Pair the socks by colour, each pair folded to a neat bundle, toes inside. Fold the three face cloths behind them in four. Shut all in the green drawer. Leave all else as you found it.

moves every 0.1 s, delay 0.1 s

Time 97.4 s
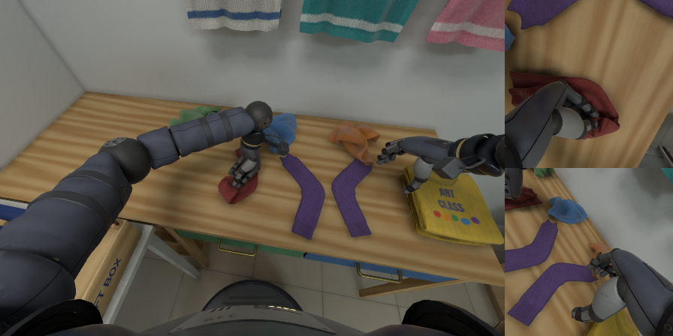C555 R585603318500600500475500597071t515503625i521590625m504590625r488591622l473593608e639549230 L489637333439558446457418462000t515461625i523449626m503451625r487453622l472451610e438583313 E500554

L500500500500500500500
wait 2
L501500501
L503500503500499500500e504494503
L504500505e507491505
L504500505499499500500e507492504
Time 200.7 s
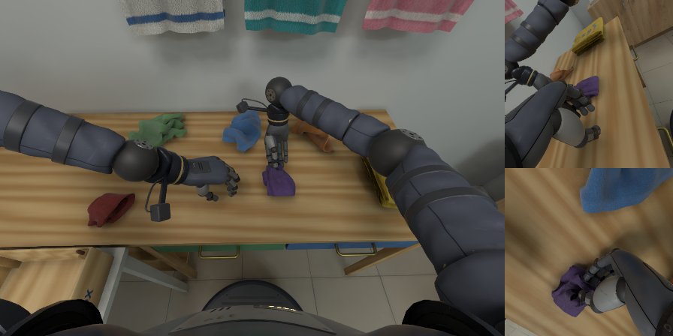C555 R519633348512559420491581558014t515532624i521562625m504561625r488561622l473562609e570578314 L483617313513599504407514466026t515474624i521433625m504432625r487432622l472430609e393522295 E500554

R499496508
R498495509
R498494510
R499495510
R499495509
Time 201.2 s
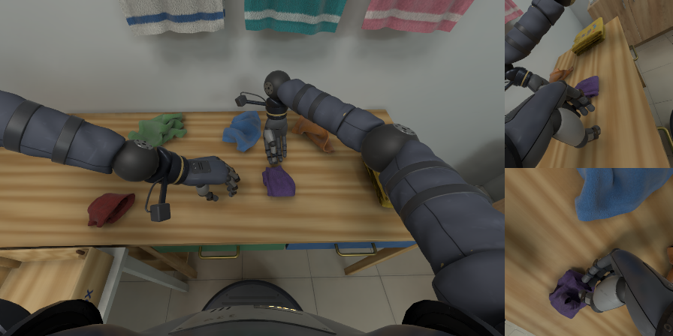C555 R518630352511559420491581558012t515533624i521560625m504561625r488561622l472563609e565575315 L483617313513599504407514466026t515474624i521433625m504432625r487432622l472430609e393522295 E500554

R499497506
R499498504501500499500
R499499502
hold
hold
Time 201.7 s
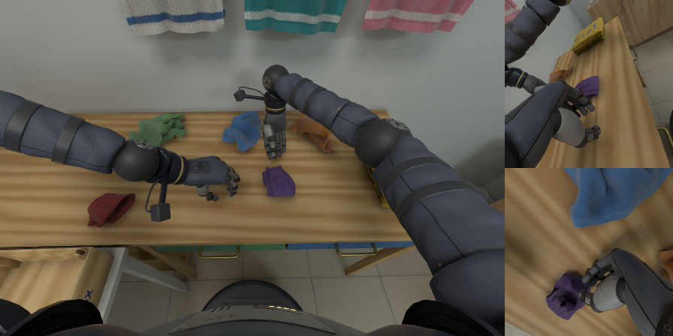C555 R518629355512559420492581559012t515533624i521560625m504561625r488561622l472563609e562574316 L483617313513599504407514466026t515474624i521433625m504432625r487432622l472430609e393522295 E500554

hold
hold
R501498499501500501500t500491500i500509500m500509500r500509500l500509500
R500496498503500501500t500482500i500517500m500516500r500516500l500512501
R500495497507500501500t500476500i500523500m500519500r500521500l499523500
R501493495509500502500t500474500i500526500m500521501r500524500l500525497
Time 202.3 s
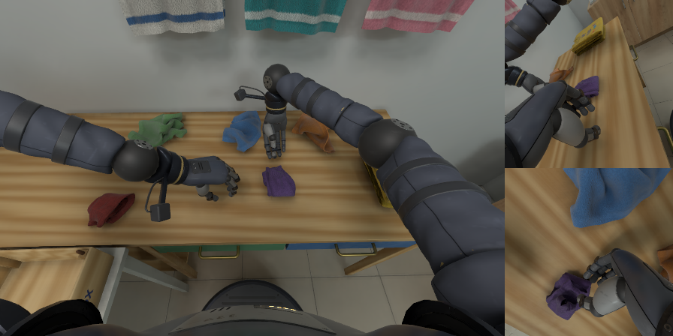C555 R518628354512563423491577563044t515517624i521577625m504576625r487576622l472577610e567574315 L483617313513599504407514466026t515474624i521433625m504432625r487432622l472430609e393522294 E500554

R501491494511500502500t500477501i500526500m500525501r500522501l499524494
R501490493513500502500t500482499m500522500r500523500l501516494
R501490492514500502500t500487498i500508499m500516499l501509495
R501491492514500503500i500504499r500507499
R501493492513500503500l500503498e524498493
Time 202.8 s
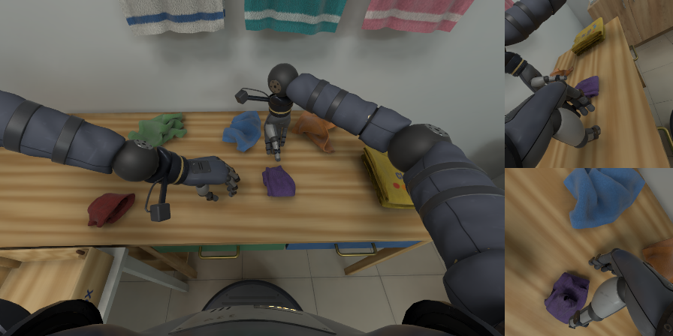C555 R518624351509580441488560579096t515488623i521604625m504606626r487607622l473601604e581575312 L483617313513599504407514466026t515474624i521433625m504432625r487432622l472430609e393522295 E500554

R501494491513500502500
R501496491513500502500
R501498491512500502500
R502498489513501502500
R503498488514501502500
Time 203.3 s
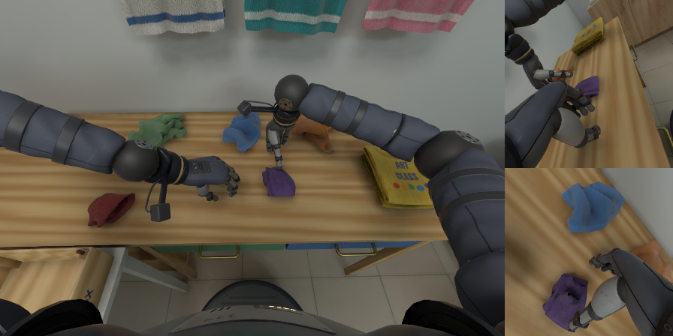C555 R518622347505592462487538592096t515487623i521604625m504606626r487607622l473601604e592575307 L483617313513599504407514466026t515474624i521433625m504432625r487432622l472430609e393522295 E500554

R503499487515501502500
R502499487515501502500
R502498487514501502500
R503499488513501502500
R502499489511501502500
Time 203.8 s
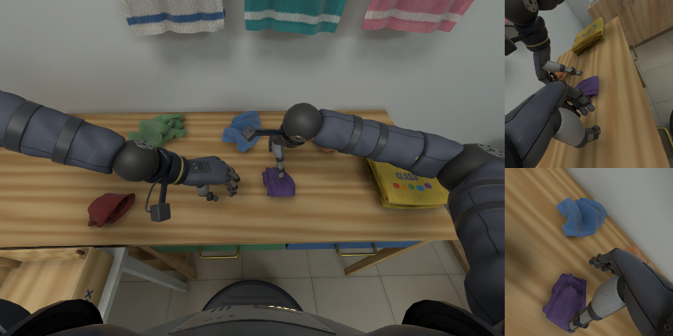C555 R520622342502599488488512599096t515487623i521604625m504606626r487607622l473601604e600578302 L483617313513599504407514466026t515474624i521433625m504432625r487432622l472430609e393522295 E500554

R501499490509501501500
R502500493507501501500
R501500496505500501500
hold
hold
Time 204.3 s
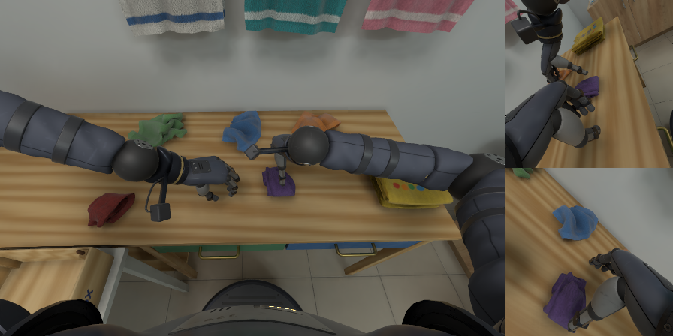C555 R520622339500600500489500599096t515487623i521604625m504606626r487607622l473601604e603580299 L483617313513599504407514466026t515474624i521433625m504432625r487432622l472430609e393522295 E500554

hold
Rt500499500i500503499
Rt500494498i500510496m500504498r500502499
Rt500486492i500515492m500513492r500508495l498508495
Rt502481488i500518488m500516489r500515491l498512492
Rt505483487i500516487m500515488r500516489l497519485
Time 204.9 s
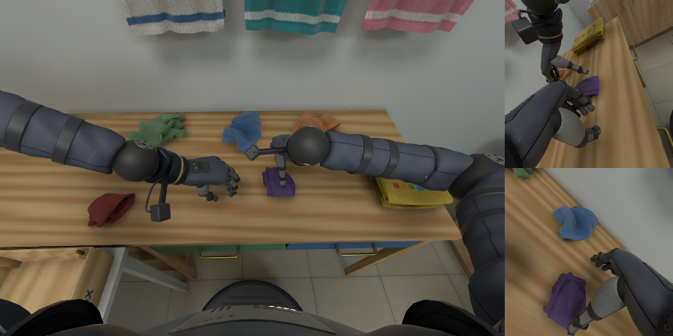C555 R520622339500600500488500599096t515477618i521616620m504615621r487612619l472605602e603580299 L483617313513599504407514466026t515474624i521433625m504432625r487432622l472430609e393522295 E500554

Rt500490490r500515488l498517484
Rt501495495i500506494m500508494
Rt497499498m500505496r500506495l499506493
hold
R500503499t498505504i500494504m500495504r500495504l501497503
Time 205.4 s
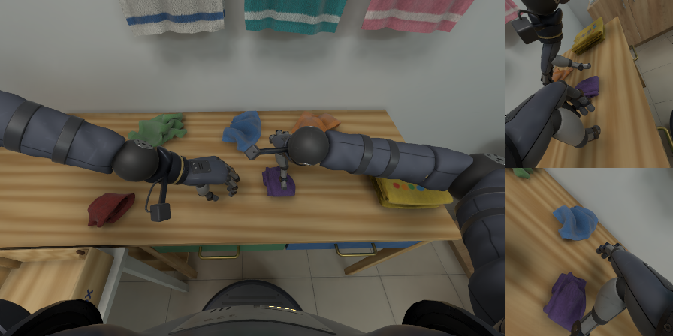C555 R520622339500600500488500599096t516464607i521630608m504630609r487630605l470624585e603580299 L483617313513599504407514466026t515474624i521433625m504432625r487432622l472430609e393522295 E500554

R500508498i500494505m500495505r500495504e499500500
R500516498t500503504m500495504r500495504
R500522498500501499500t500501501i500499500m501500500
R500525498t500504503i500496502m500498501
R499523498t500501501i500499500m500501500
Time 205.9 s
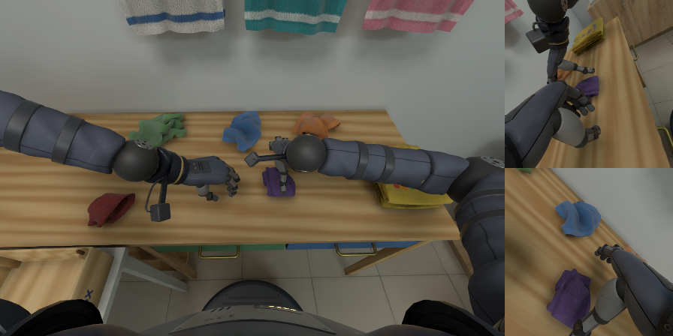C555 R520629338501600500489500599096t515468611i521624612m504625613r487625609l471620589e602583298 L483617313513599504407514466026t515474624i521433625m504432625r487432622l472430609e393522295 E500554

R499520498t500502501i500498502m500499501
R500516499t500498499i500502499
R500513500
R500513500t500499500
R500512500
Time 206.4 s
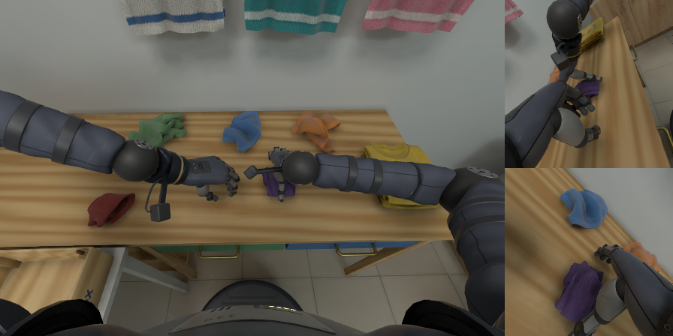C555 R520638338501600500489500599096t515469612i521624612m504624614r487625610l471620589e602587296 L483617313513599504407514466026t515474624i521433625m504432625r487432622l472430609e393522295 E500554

R500511500
R500509500e500502499
R500508500
R500506500
R500505499
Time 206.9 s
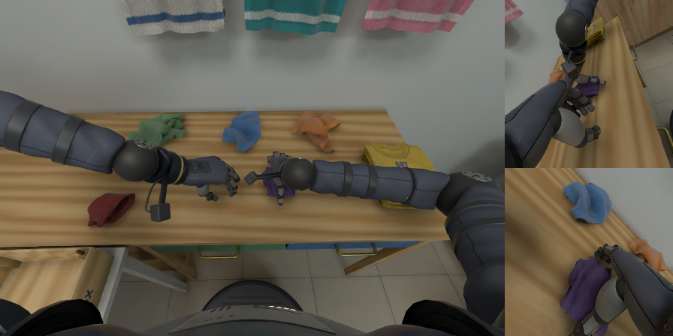C555 R520644338501600500489500599096t515469612i521624612m504624614r487625610l471620589e602589295 L483617313513599504407514466026t515474624i521433625m504432625r487432622l472430609e393522295 E500554

hold
hold
hold
R500498501t500507504i500492506m500491506r500492506l501495505
R500496501500500501500t500512507i500488508m500488508r500489508l501492508
R500495501i500488508m500488508r500489508l501492508
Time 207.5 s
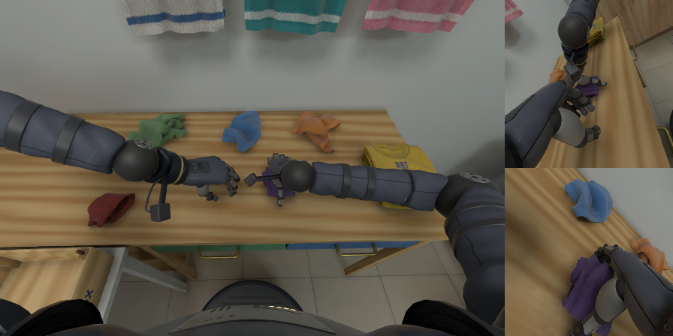C555 R520644338500600500489500599096t515473614i521620615m504620617r487620613l471617592e602589295 L483617313513599504407514466026t515474624i521433625m504432625r487432622l472430609e393522295 E500554

R500496500i500489507m500488507r500488507l500490508
R500497499t500503502i500490506m500487505r500488504l500490507
R500497499t500503502i500487504m500487503r500488502l500491506
R500498499t500506503i500488502m500487501r500489501l501490505
R500498500t500509503i500494500m500494500r500494500l501493504
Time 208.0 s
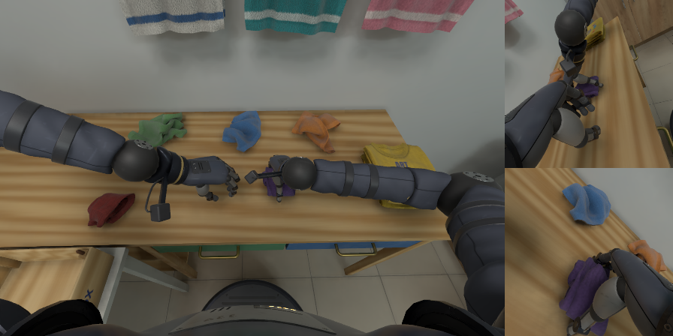C555 R520642338500600500489500599096t515483621i521600625m504602625r487601621l472603603e602588295 L483617313513599504407514466026t515474624i521433625m504432625r487432622l472430609e393522295 E500554

R500498500t500511503i500496500m500495500r500496500
R500498500t500510502m500496500
Ri500499500m500499500r500498500l500498501
Rt500512502i500494501m500498501r500494500l500495502
Rt501521501i500489500m500495500l500495502
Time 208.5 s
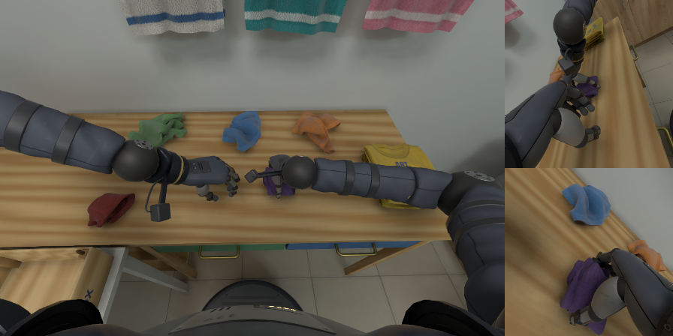C555 R520641338500600500489500599083t515497625i521594625m504596625r487595621l473596607e602588295 L483617313513599504407514466026t515474624i521433625m504432625r487432622l472430609e393522295 E500554

Rt501521501i500488501m500494500
Rt500513500i500493500m500495500r500497500l500497501
Rt500504499i500496500m500495500r500493500l500494501
Rt500499499i500497499m500494500r500492500l500492501
Rt500501498i500493499m500491499r500488500l500488500
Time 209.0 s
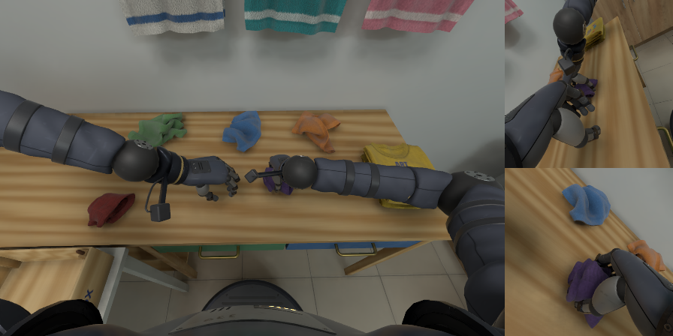C555 R520641338500600500489500599052t516518625i521581626m504587625r488585621l473587609e602588295 L483617313513599504407514466026t515474624i521433625m504432625r487432622l472430609e393522295 E500554

Rt499500499r500490500
Rm500495500r500493500l500494500
Rm500497500r500495500l500496500
hold
Ri500499500m500498500r500497500l500498500
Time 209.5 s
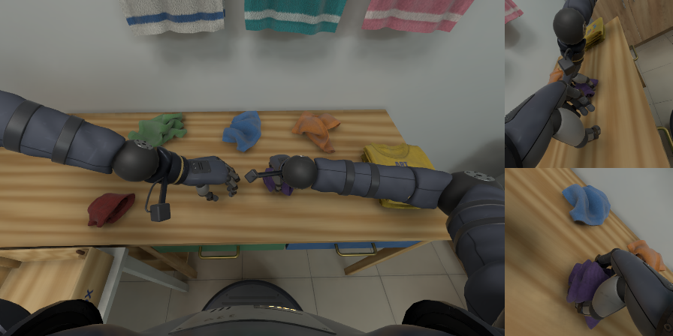C555 R520641338500600500489500599045t515517624i521575625m504578625r488573621l473575609e602588295 L483617313513599504407514466026t515474624i521433625m504432625r487432622l472430609e393522295 E500554

Rl500498500
R500499500
R500498500i500499500m500499500r500499500
R500496500l500499500
R501494499r500499500
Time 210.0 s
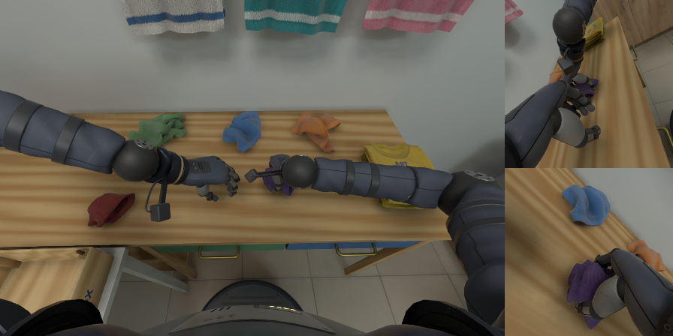C555 R520640338500600500489500599043t515517624i521574625m504577625r488571621l472572609e602588295 L483617313513599504407514466026t515474624i521433625m504432625r487432622l472430609e393522295 E500554

R501493499
R502492499m500499500r500499500
R503491498
R506490497501499499500i500499500
R509490495e510490498
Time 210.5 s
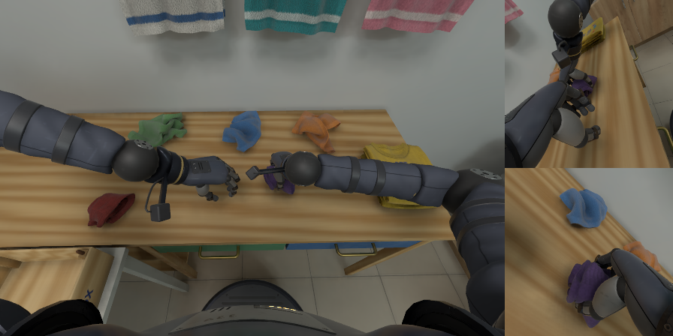C555 R521636337500600500489500599043t515517624i521574625m504576625r488569621l472572609e604586295 L483617313513599504407514466026t515474624i521433625m504432625r487432622l472430609e393522294 E500554

R510491494500499500500l500499500
R509493494
R505496497500499500500
R502499499
hold
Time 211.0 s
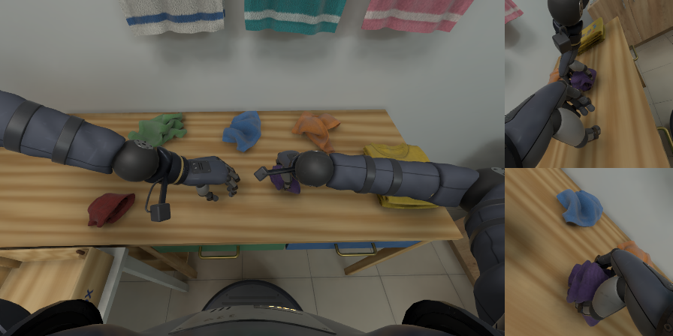C555 R525633335500600501487499599042t515517624i521574625m504576625r488569621l472571609e608583293 L483617313513599504407514466026t515474624i521433625m504432625r487432622l472430609e393522295 E500554

hold
R500500500
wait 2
R504500498
R509500496
R517499493
R524499489499499500500
R531500486
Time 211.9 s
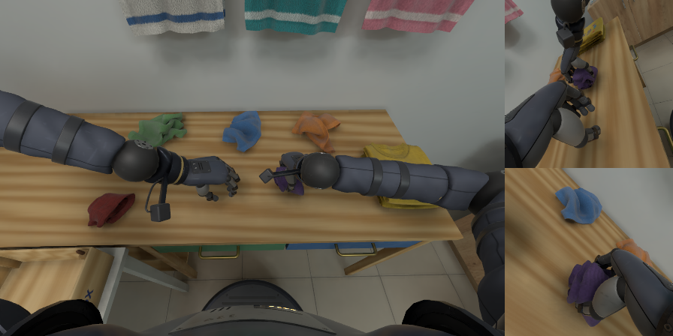C555 R530633333500600501487499599042t515517624i521574625m504576625r488569621l472571609e614581288 L483617313513599504407514466026t515474624i521433625m504432625r487432622l472430609e393522294 E500554

R535500484
R538499483
R538499483500499501500
R537500484
R534500486
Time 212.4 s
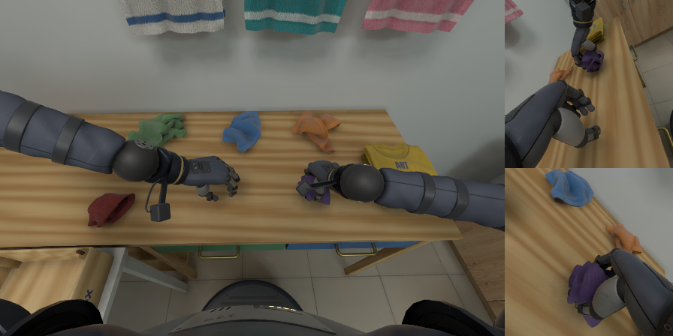C555 R549633324500600500486500599042t515517624i521574625m504576625r488569621l472571609e630573269 L483617313513599504407514466026t515474624i521433625m504432625r487432622l472430609e393522295 E500554

R530501487
R528503488
R527505489
R526506489
R523507490
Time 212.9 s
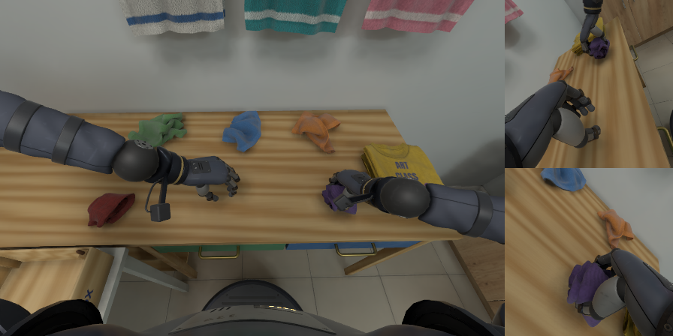C555 R565634317499600500485500599042t515517624i521574625m504576625r488569621l472571609e637564252 L483617313513599504407514466026t515474624i521433625m504432625r487432622l472430609e393522295 E500554

R520508492
R515508495
R512507496
R509507497
R508507497
